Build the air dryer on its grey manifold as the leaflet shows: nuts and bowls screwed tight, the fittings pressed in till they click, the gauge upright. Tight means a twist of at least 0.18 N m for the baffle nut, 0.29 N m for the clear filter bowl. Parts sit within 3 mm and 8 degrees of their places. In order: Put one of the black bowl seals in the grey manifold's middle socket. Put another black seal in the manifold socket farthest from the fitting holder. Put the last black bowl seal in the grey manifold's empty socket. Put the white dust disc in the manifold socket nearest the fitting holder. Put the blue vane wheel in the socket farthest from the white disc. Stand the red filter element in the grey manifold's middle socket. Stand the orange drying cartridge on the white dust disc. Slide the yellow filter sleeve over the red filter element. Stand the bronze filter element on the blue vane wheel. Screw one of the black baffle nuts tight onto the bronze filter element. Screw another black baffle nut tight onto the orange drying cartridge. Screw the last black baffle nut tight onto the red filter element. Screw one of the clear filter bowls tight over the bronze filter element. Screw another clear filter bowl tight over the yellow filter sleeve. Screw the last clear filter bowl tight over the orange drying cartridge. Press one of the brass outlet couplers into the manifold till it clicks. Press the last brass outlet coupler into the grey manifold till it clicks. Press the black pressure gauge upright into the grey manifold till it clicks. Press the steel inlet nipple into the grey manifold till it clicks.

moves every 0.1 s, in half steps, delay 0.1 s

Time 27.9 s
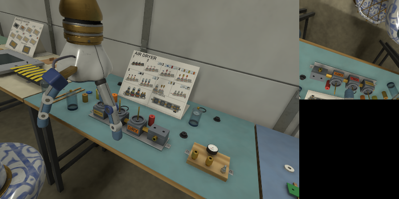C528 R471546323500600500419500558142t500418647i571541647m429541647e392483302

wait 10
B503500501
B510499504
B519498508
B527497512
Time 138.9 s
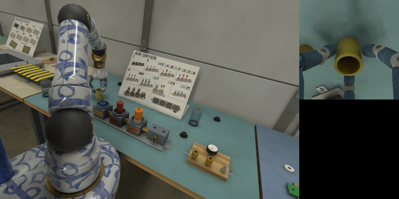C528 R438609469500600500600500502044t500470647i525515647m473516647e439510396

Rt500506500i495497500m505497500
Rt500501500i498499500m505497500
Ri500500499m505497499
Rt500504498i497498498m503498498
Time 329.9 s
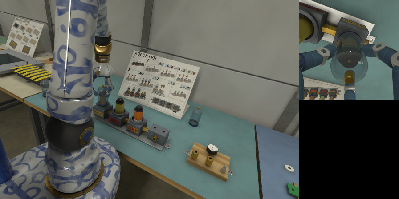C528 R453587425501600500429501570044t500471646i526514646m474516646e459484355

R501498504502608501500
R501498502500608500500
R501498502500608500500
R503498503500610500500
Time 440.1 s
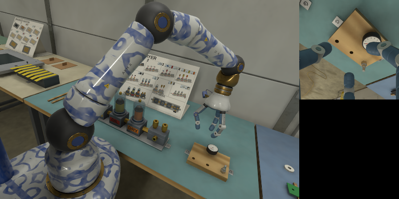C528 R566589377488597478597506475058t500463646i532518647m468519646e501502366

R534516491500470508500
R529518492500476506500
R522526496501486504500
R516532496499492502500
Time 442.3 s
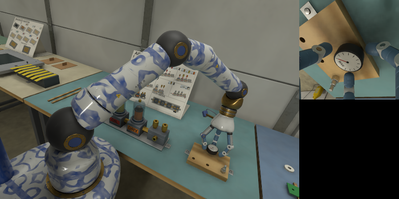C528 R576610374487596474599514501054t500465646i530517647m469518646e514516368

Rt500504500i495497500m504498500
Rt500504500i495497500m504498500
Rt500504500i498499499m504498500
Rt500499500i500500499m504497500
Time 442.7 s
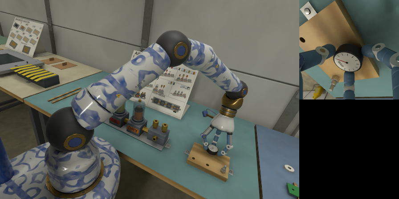C528 R576610374487596474599514501044t500469646i525515647m474515646e514516368

Rt500501500i498499499m500499500
Rt500510496i485491494m512493495
Rt500521492i473484487m523487488
Rt500528487i466480479m532482480
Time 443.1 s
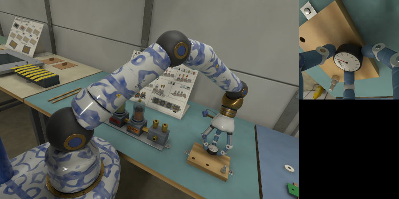C528 R576610374487596474599514501042t500470646i524514646m476514647e514516368

hold
Rt500526488i468481480
Rm529481481
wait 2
R498478499
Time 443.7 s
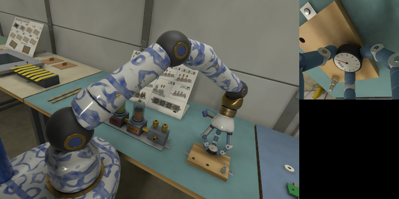C528 R576610375487596474599514501038t500472646i523513646m478514646e514516368

R498454499
R498434499
R500428500
R500434500
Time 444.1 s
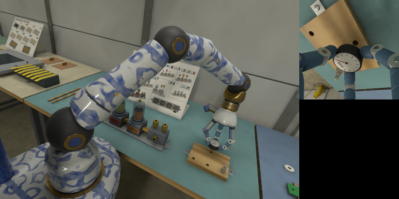C528 R576601374487596474599514501038t500472646i522513646m477514646e512513367

R500448500
R500470500
hold
hold
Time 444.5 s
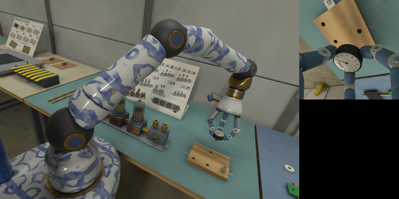C528 R576590374487596474599514501038t500472646i522513646m477514646e509510365

Ri469481480m529480481
hold
B500505500
B500515500
B500526500
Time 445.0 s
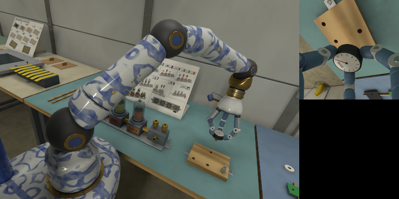C528 R576590375486596474599514501038t500472646i522513646m477514646e509510366

B500535500
B500542500
B500547500
B499551499
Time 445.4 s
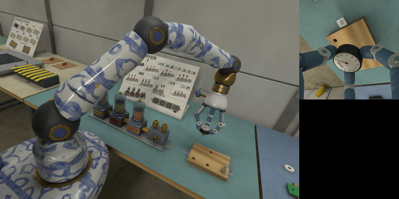C528 R562590382487596474599514501038t500472646i522513646m477514646e496510373

B499552499
B500550500
B500547500
B500541500
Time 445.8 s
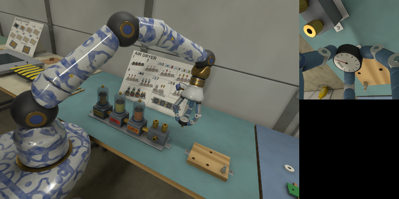C528 R542590392487596474599514501038t500472646i522513646m477514646e476510383

B500533500
B500524500
B500513500
Ri470480481m528479481
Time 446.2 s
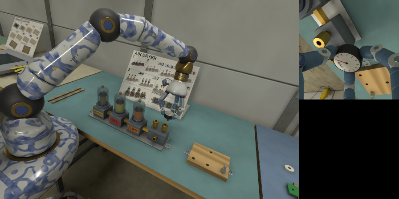C528 R529590400487596474599514501038t500472646i522513646m477514646e463510391

hold
hold
hold
hold
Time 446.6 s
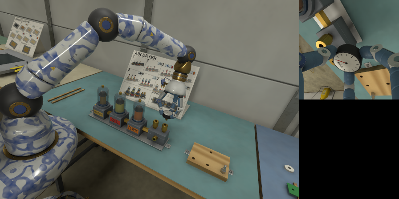C528 R529590400487596474599514501038t500472646i522513646m477513646e462510391

hold
R497484495502500499500
R492470492507500496500
R488468484517500490500
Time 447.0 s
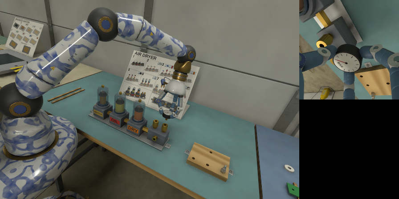C528 R529589400487596475599514501038t500472646i522513646m477513646e462509390

R487476480525500486500
R484482475527500485500
R481486472530500483500
R478490469532500482500
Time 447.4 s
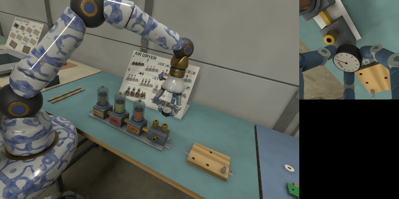C528 R526584396496600491600504502038t500472646i522513646m477513646e453498382

R478492467534500483500
R479496465534500483500
R477502464532500482500
R476506466532500482500
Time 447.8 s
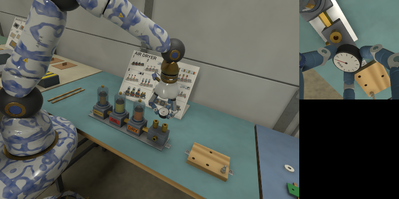C528 R522582389510598517599490502038t500472646i522513646m477513646e441489370

R478508467534500483500
R480512467534500483500
R482516468532500482500t500526487i472480481
R482520468532500482500
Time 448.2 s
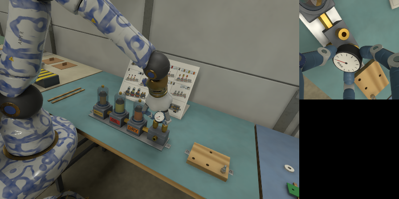C528 R517584383523588541597476497038t500472646i522513646m477513646e434486361

R482524468535500481500
R482528468535500481500
R484532468533500480500
R484536468533500480500
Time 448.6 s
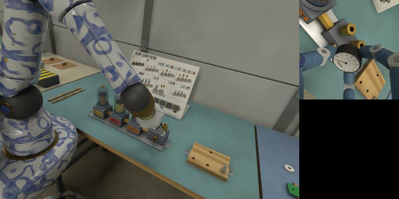C528 R513589376534572561593465489038t500471646i522512646m477513646e436487355

R486538469532500482500
R487542471532500482500
R489544474530500481500
R491544481528500483500
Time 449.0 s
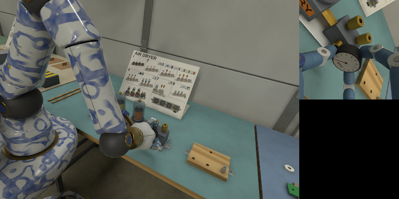C528 R510597370543549576588457479038t500471646i522512646m477513646e450495343

R493544488525500486500
R499544498515500490500
R503542505507500496500
R503524505
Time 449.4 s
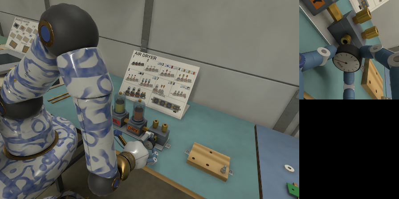C528 R509607368547530583583452470038t500471646i522512646m477513646e463509331

R499508502500500500500
hold
hold
hold
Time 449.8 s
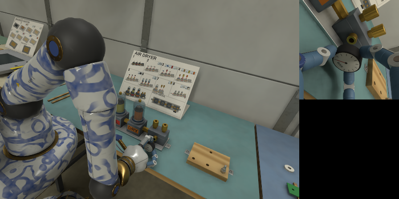C528 R509610368547529583583452470038t500471646i522512646m477513646e465513329

hold
hold
R498498501
hold
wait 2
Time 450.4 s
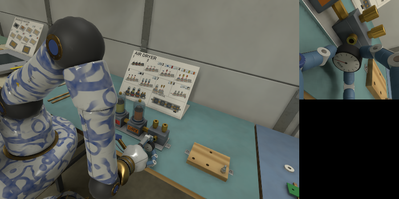C528 R509610368547529583583452470038t500471646i522512646m477513646e465512330

R504502509
R506504516501498498500
R505504518
R505504518501500498500
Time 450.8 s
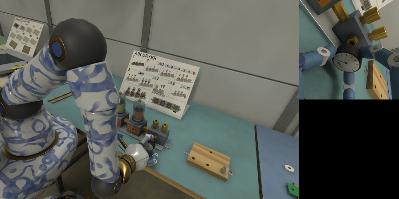C528 R510610371546528584583452471038t500471646i522512646m477513646e466513330

R504502514t500527487i472480482
R505502505
R505502504
R505500505
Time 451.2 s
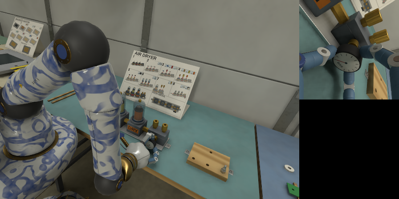C528 R511611373547528584582451471038t500471646i522512646m477513645e467514331

R505500505
R504500507
hold
hold
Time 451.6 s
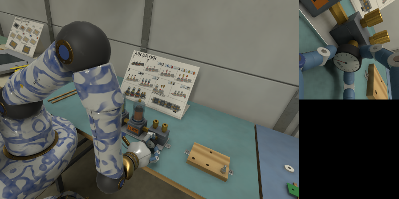C528 R512611375547528584582451470038t500471646i522512646m477513645e467514332

hold
R503500505t500529485i471479480m529478480
R505498512t500530484i470478479m530478478
R506498514i469478479
R507500512t500530485
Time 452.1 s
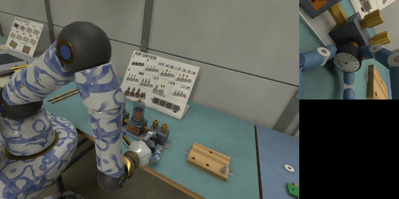C528 R512611376547528584582451470037t500471646i522512646m477513645e468514332

R508500515
R510500517
R512500518
R509500519t500529486i466481476m533482479
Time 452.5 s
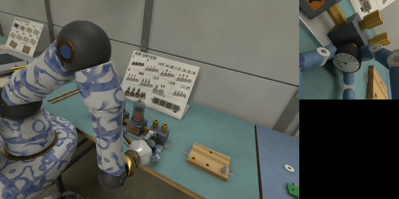C528 R513611376547528584582451470037t500471645i522512646m477512645e468514333

hold
R510502517
R505502512
R503500505
R498500499
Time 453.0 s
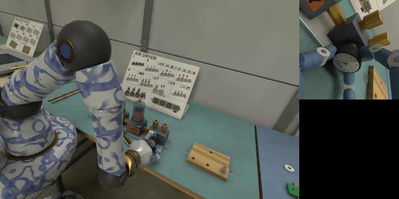C528 R513611376547528584582451471037t500471645i521512645m477513645e468514333

R497500495
R497500495
hold
hold
Rt500515494i481489490m518489491
